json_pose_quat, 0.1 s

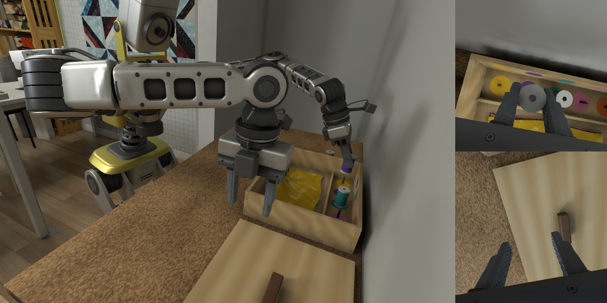R 546 -172 967, 0 0 -100, 98 17 0, 55. L 636 235 919, 46 8 -89, 17 -99 0, 30. Base. Camera 714 -485 1241, -52 73 -44, 80 60 5
{"right": {"position": [0.546, -0.172, 0.967], "rotation": [0.001, -0.643, -0.766, 0.000], "gripper": 0.055}, "left": {"position": [0.636, 0.235, 0.919], "rotation": [0.020, -0.967, -0.083, -0.238], "gripper": 0.030}, "base": [0.000, 0.000, 0.000]}

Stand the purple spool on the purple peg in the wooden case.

{"left": {"position": [0.639, 0.231, 0.904], "rotation": [0.020, -0.967, -0.083, -0.239], "gripper": 0.025}}
